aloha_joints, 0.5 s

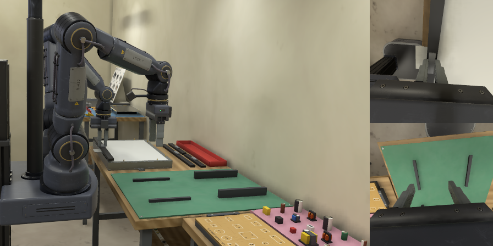R joints -4 0 11 115 -21 71 24, 338 -201 186, 1 0 -100, 1 100 0, 72. L joints 49 -2 20 131 -25 43 -102, 263 352 59, 0 0 -100, 100 -1 0, 13. Torso joints 444. Base. Camera -70 -1522 465, 35 92 -15, 94 -35 6
[0.849, -0.027, 0.345, 2.291, -0.439, 0.754, -1.781, 0.12, -0.077, 0.009, 0.192, 1.999, -0.361, 1.242, 0.413, 0.66, 0.444, 0.000, 0.000, 0.000]

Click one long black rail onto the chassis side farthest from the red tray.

[0.851, 0.002, 0.340, 2.304, -0.472, 0.718, -1.752, 0.00, -0.077, 0.009, 0.192, 1.999, -0.362, 1.243, 0.413, 0.66, 0.444, 0.000, 0.000, 0.000]
